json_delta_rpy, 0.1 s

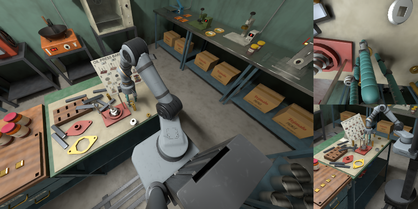R 541 27 28, -2 10 -100, 76 -65 -8, 64. Base. Camera -1 129 746, 46 -31 -83, -56 -83 0

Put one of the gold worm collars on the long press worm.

{"arm": {"grip": 0.27}}
